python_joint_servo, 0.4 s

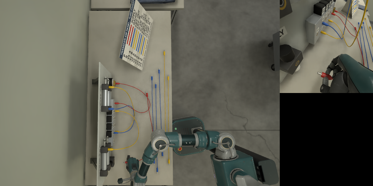R joints 92 14 -110 75 -106 93 -6, 631 -60 78, 37 11 -92, -22 -95 -21, 0, tips 19 35 106, 19 56 107, 7 45 63, -10 43 56, -20 38 54. Torso joints 721. Camera 467 -437 1320, -1 -7 -100, -98 18 0
arm.servo_j([1.600, 0.247, -1.916, 1.313, -1.849, 1.619, -0.100])
arm.gripper.move(0.000)
arm.move_thumb(0.019, 0.035, 0.106)
arm.move_index(0.019, 0.056, 0.107)
arm.move_middle(0.007, 0.045, 0.063)
arm.move_ring(-0.010, 0.043, 0.056)
arm.move_little(-0.020, 0.038, 0.054)
torso.move(0.721)

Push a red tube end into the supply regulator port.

arm.servo_j([1.573, 0.213, -1.909, 1.163, -1.869, 1.581, -0.205])
arm.move_thumb(0.021, 0.055, 0.093)
arm.move_index(0.023, 0.038, 0.095)
arm.move_ring(-0.011, 0.042, 0.056)
torso.move(0.722)
